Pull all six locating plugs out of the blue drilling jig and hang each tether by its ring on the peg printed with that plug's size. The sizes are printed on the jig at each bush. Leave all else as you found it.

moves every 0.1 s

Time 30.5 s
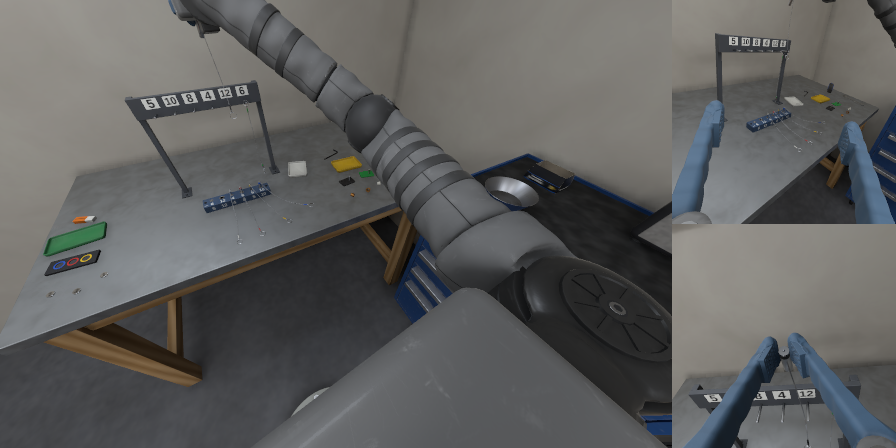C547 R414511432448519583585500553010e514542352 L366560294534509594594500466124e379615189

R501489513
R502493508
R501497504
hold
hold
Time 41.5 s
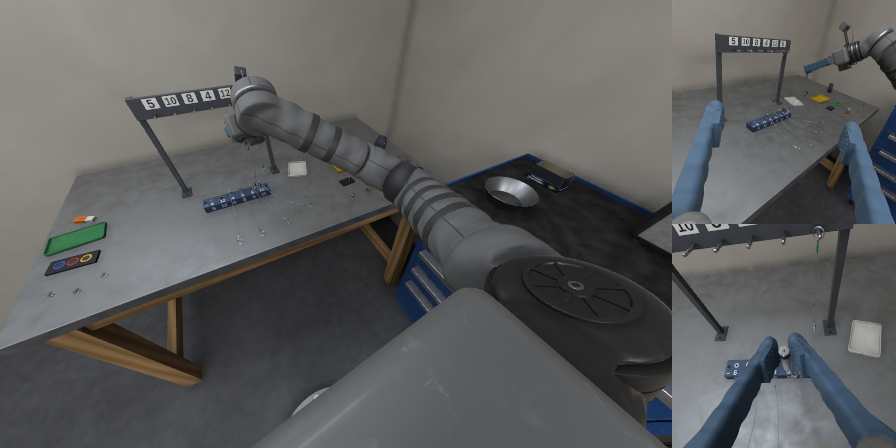C547 R431573404453554570583500555010e536576354 L366560294534509594594500466124e379615189

hold
hold
hold
hold
hold
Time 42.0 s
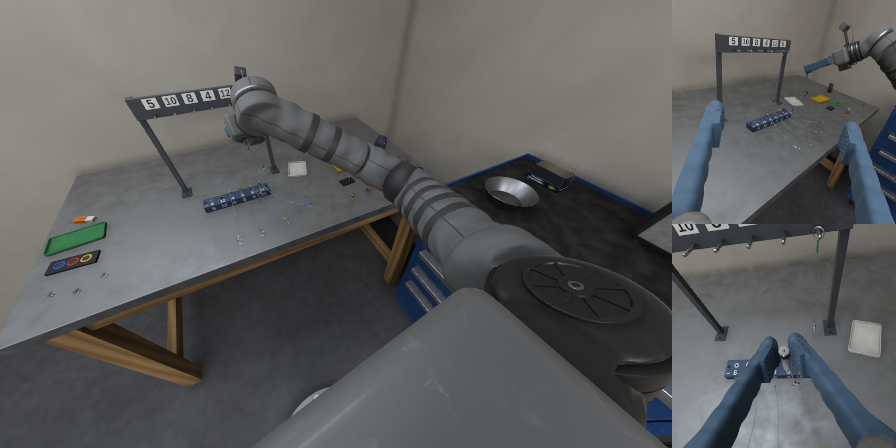C547 R431573404453554570583500555010e536576354 L366560294534509594594500466124e379615189

hold
hold
hold
hold
hold
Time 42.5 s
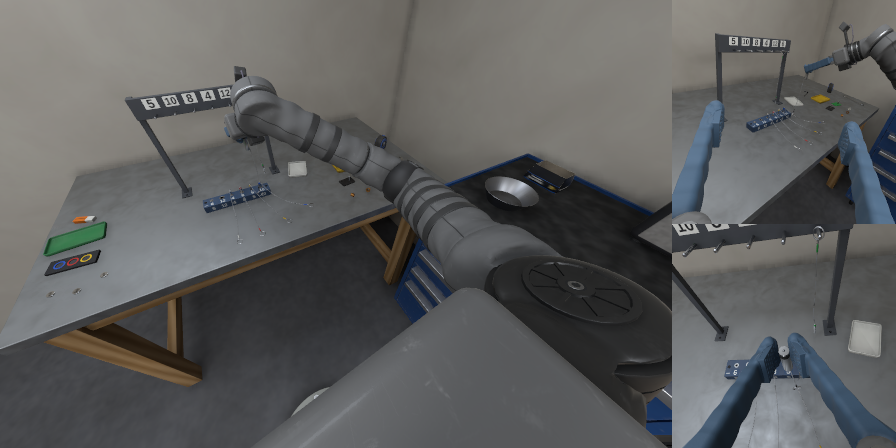C547 R431573404453554570583500555010e536576354 L366560294534509594594500466124e379615189

hold
hold
hold
hold
hold
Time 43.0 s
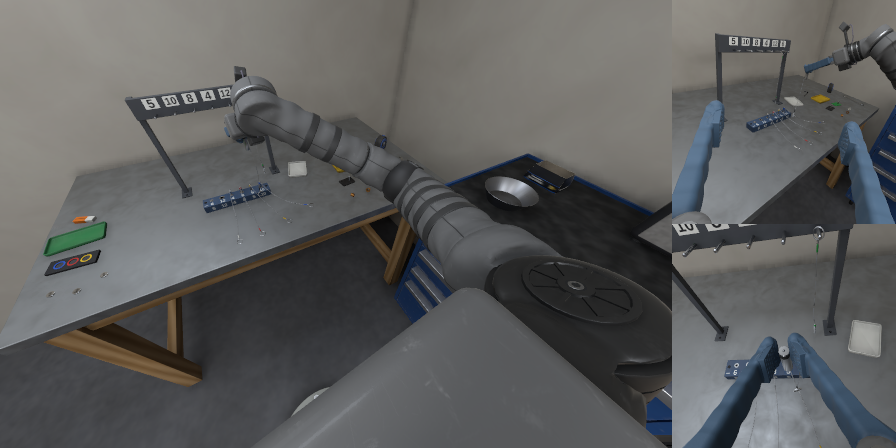C547 R431573404453554570583500555010e536576354 L366560294534509594594500466124e379615189

hold
hold
R500499500
R499498501
R499495502501500501500
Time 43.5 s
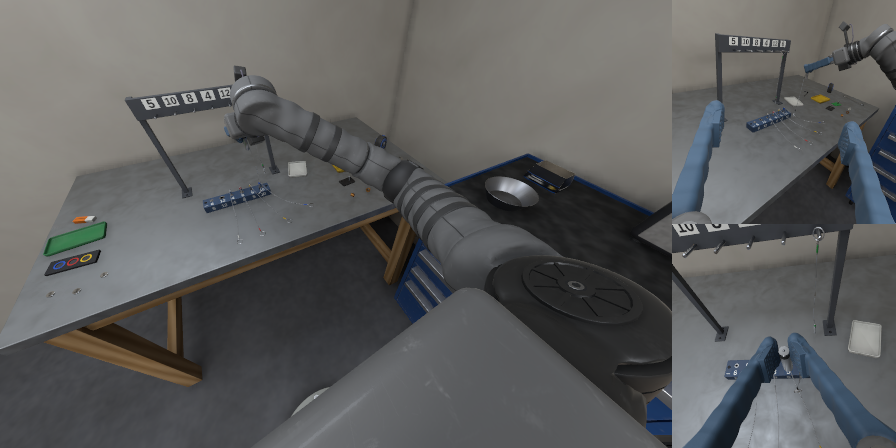C547 R431572405453554570583500555010e536576354 L366560294534509594594500466124e379615189

R497490505
R496484508502501502500
R494477511503501502500
R493472514505501503500
R492464517506501503500
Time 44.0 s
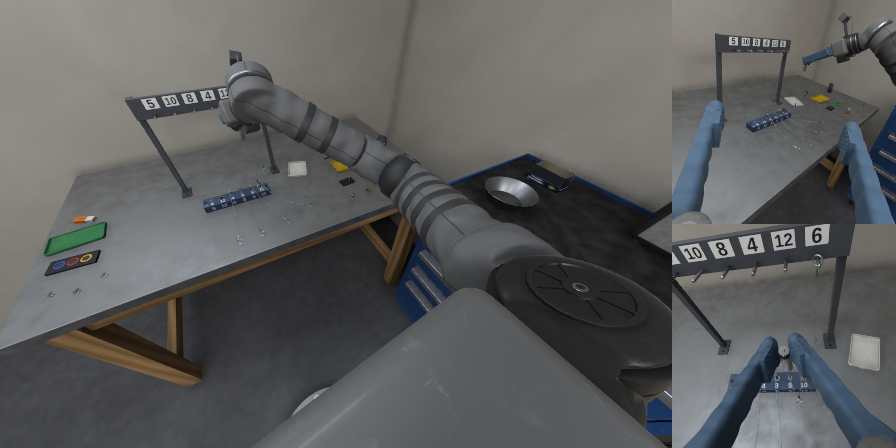C547 R435564407453550573584500554010e539572352 L371560294535509593594500465124e383615188

R490458520507501504500
R488451523508501505500
R487447526508501505500
R486443528509501506500
R485441528509501506500
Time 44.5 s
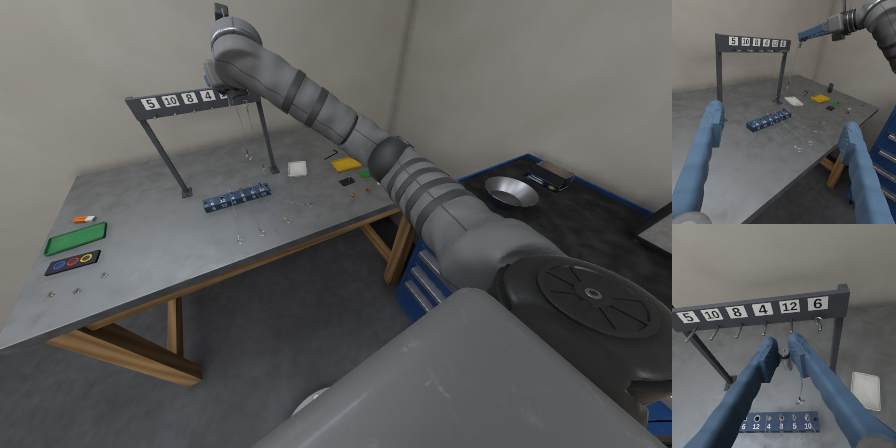C547 R424543419451538578585500553010e527563355 L366560294534509594594500466124e379615189

R486441528509501506500
R486442527510501506500
R487446526509501506500
R488450524509501505500
R489456521507500504500
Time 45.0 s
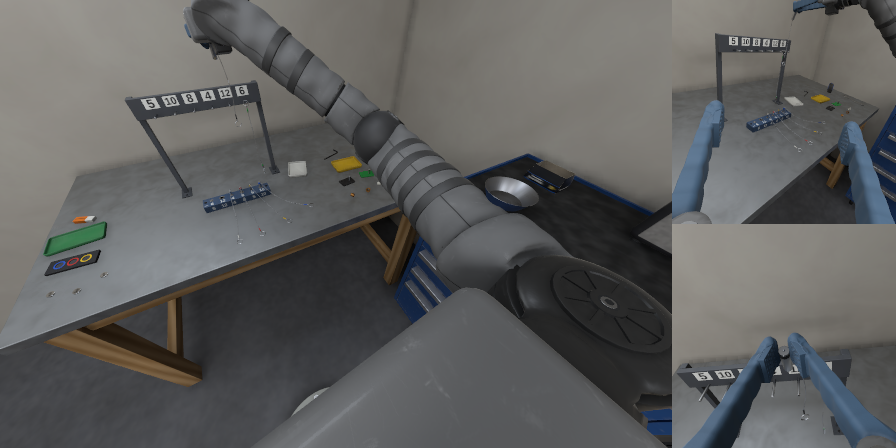C547 R418520430450525583585500552010e518550354 L366560295534509594594500466124e379615189

R491462518507500504500
R493470514505500503500
R495477511504501503500
R496483508503501502500
R497489505
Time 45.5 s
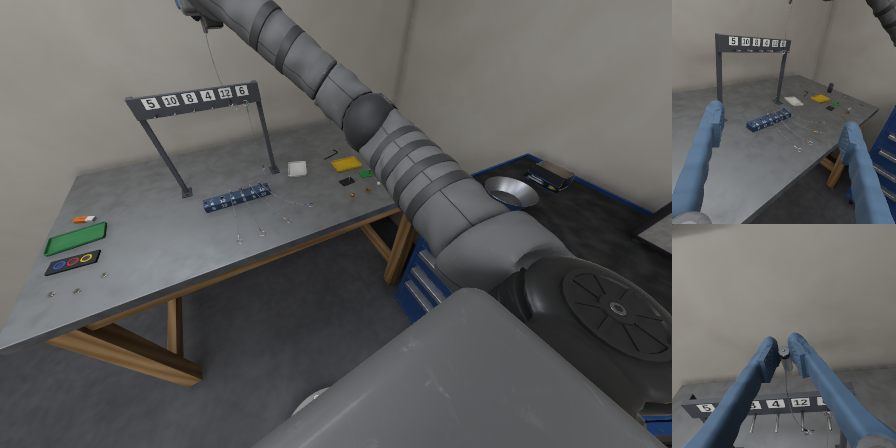C547 R422509434450518585586500550010e519542349 L371560294535509593594500465124e383615188

R498494503
R499497501
hold
hold
hold
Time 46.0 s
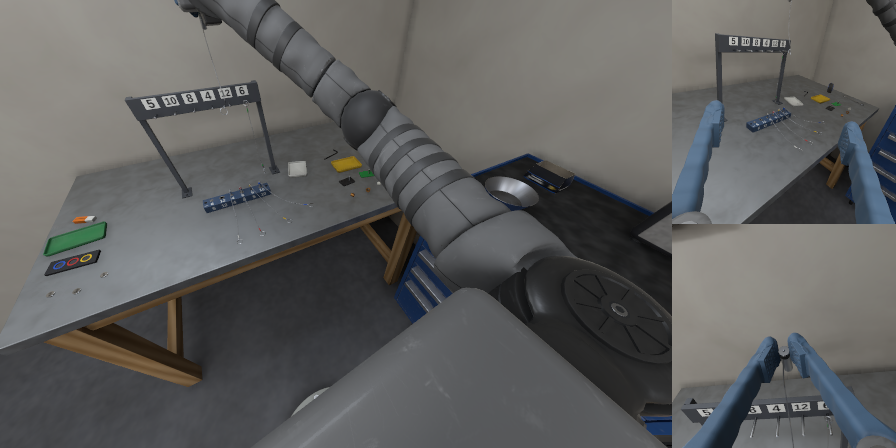C547 R415508436450518585586500551010e512541351 L366560294534509594594500466124e379615189

hold
hold
hold
hold
hold
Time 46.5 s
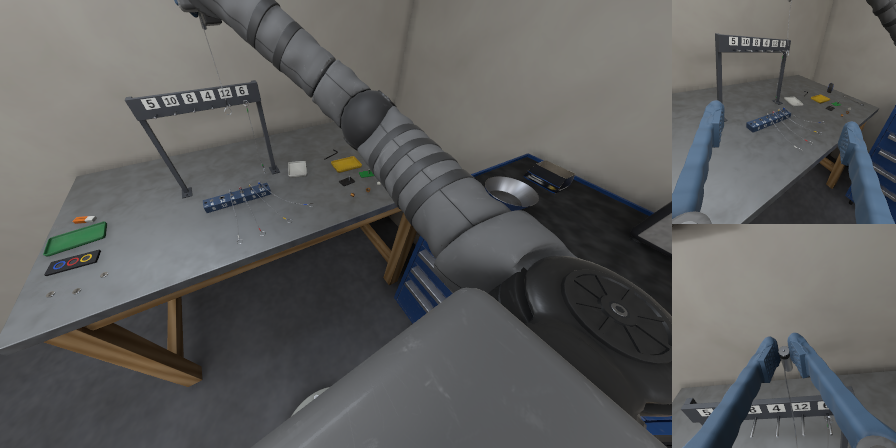C547 R415508436450518585586500551010e512541351 L366560294534509594594500466124e379615189

hold
hold
hold
hold
hold
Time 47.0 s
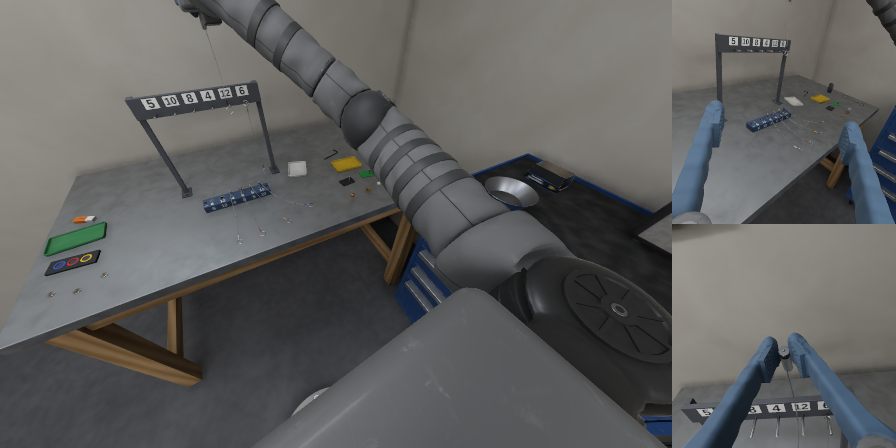C547 R415508436450518585586500551010e512541351 L366560294534509594594500466124e379615189

hold
hold
hold
hold
hold
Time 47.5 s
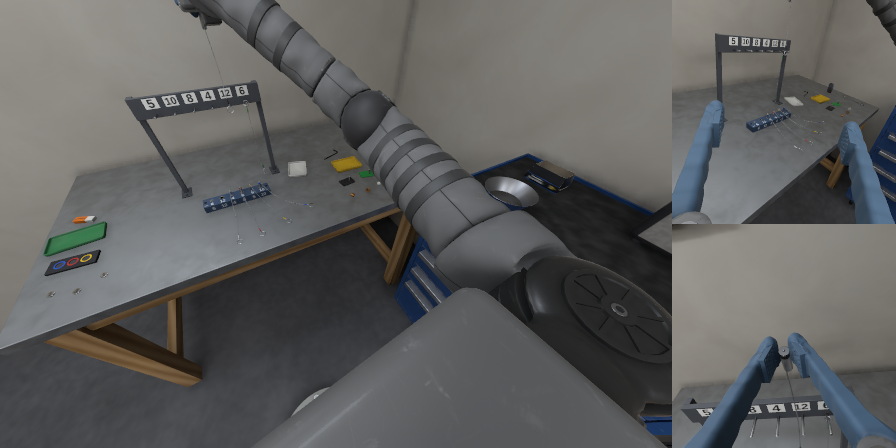C547 R415508436450518585586500551010e512541351 L366560294534509594594500466124e379615189

hold
hold
hold
hold
hold
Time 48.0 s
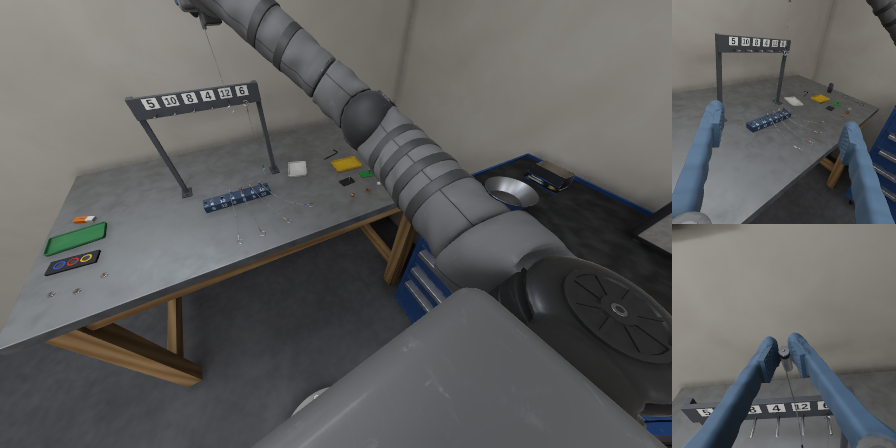C547 R415508436450518585586500551010e512541351 L366560294534509594594500466124e379615189

hold
hold
hold
hold
hold
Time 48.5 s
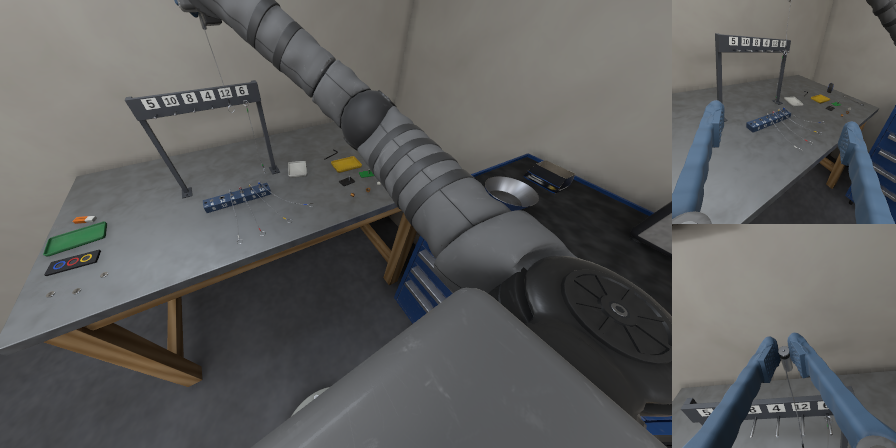C547 R415508436450518585586500551010e512541351 L366560294534509594594500466124e379615189

hold
hold
hold
hold
hold
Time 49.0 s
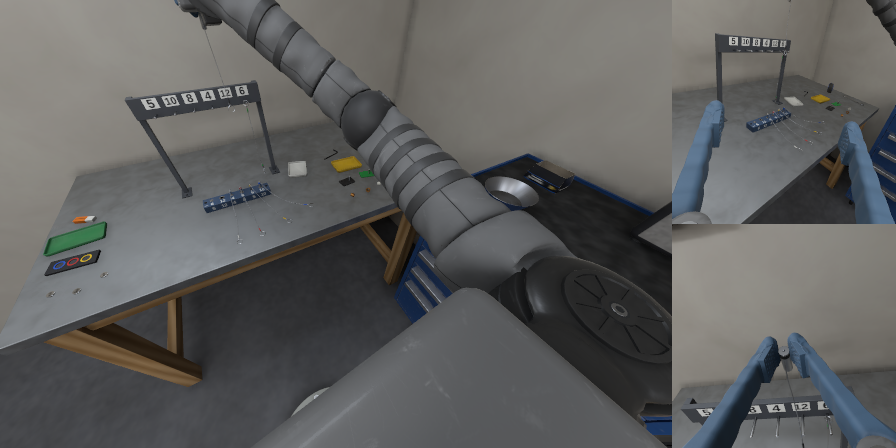C547 R415508436450518585586500551010e512541351 L366560294534509594594500466124e379615189

hold
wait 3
R499500503501500500500
R497500507501499501500
R494501513502499501500
R491501519502499502500
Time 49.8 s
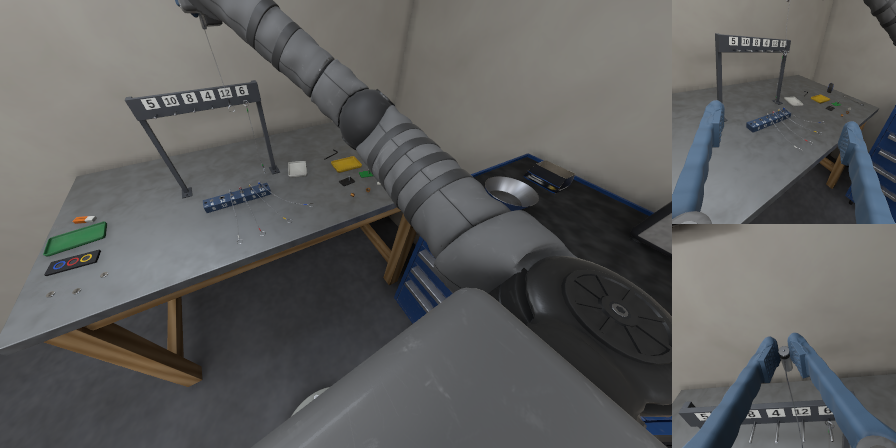C547 R414508439449516584585500552010e511540350 L366560295534509594594500466124e379615189

R488501523503499502500
R487501526503499502500
R486501525504499502500
R487501524503499502500
R490500519503499502500
